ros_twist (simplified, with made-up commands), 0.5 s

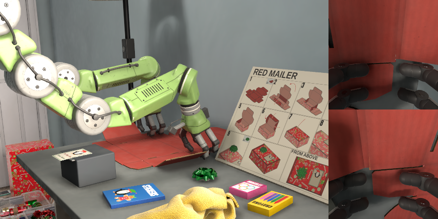R 670 -136 767, 31 13 -94, -2 99 13, 40, tips 19 -28 130, 18 28 130, -18 28 130, -18 -28 130. L 671 201 763, 6 17 -98, 1 99 17, 36, tips 18 27 131, 18 -25 127, -18 -27 129, -18 28 130. Base. Camera -95 -1250 1169, 49 85 -19, 86 -50 -5

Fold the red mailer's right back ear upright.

right_twist: {linear: {x: 0.002, y: 0.029, z: 0.000}, angular: {x: 0.00, y: 0.00, z: 0.00}}
right_gripper: {position: 0.040}
right_thumb: {thumb_x: -0.002, thumb_y: 0.000, thumb_z: 0.003}
right_index: {index_x: 0.000, index_y: 0.000, index_z: 0.000}
right_middle: {middle_x: 0.000, middle_y: 0.000, middle_z: 0.000}
right_ring: {ring_x: 0.000, ring_y: 0.000, ring_z: 0.000}
left_twist: {linear: {x: -0.001, y: -0.002, z: -0.002}, angular: {x: 0.00, y: 0.00, z: 0.00}}
left_gripper: {position: 0.043}
left_thumb: {thumb_x: 0.000, thumb_y: 0.000, thumb_z: 0.000}
left_index: {index_x: 0.000, index_y: -0.008, index_z: 0.005}
left_middle: {middle_x: 0.000, middle_y: 0.000, middle_z: 0.000}
left_ring: {ring_x: 0.000, ring_y: 0.000, ring_z: 0.000}
cmd_vel: {linear: {x: 0.000, y: 0.000}, angular: {z: -0.002}}
